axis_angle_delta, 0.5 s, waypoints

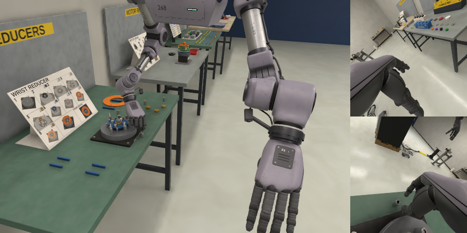R 91 -185 62, 0 0 -100, 51 86 0, 11, tips 15 28 124, 22 65 126, 5 44 74, -11 40 66, -27 38 59. L 593 425 300, 0 0 -100, -100 0 0, 96, tips 15 12 123, 26 -105 124, 5 -106 125, -16 -106 122, -40 -102 103. Base. Camera 1010 416 692, -81 -36 -46, -42 91 3

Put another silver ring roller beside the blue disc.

right position: -0.9 0.3 -3.0; rotation: -0.63 0.78 0.02 0.5; gripper: 1.1; thumb: 0.0 0.0 0.0; index: 0.0 0.0 0.0; middle: 0.0 0.0 0.0; ring: 0.0 0.0 0.0; little: 0.0 0.0 0.0
left position: 0.0 0.0 0.0
base: 0.0 0.0 0.0
